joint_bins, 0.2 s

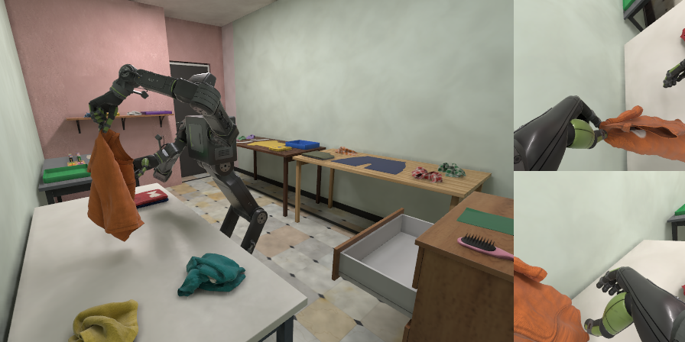R joints 36 4 -66 125 -30 -106 126, 444 48 1061, 69 55 -47, 63 -78 1, 60, tips 15 9 125, 21 84 126, 4 84 126, -13 85 122, -28 86 110. L joints 130 43 -100 94 100 -68 -4, 530 168 1280, 29 25 -92, -64 77 0, 0, tips 15 -41 125, 16 -56 127, 6 -45 63, -10 -43 56, -22 -42 51. Torso joints 464. Base. Camera 634 1254 1370, -57 -77 -27, -80 60 -2

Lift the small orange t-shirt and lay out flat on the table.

128 128 128 128 128 128 128 159 128 128 128 128 128 128 128 128 128 128 128 128 128 128 128 128 128 128 128 128 128 128 0 128 128 128 128 128 128 128 128 128 128 128 128 128 128 128 128 128 128 128
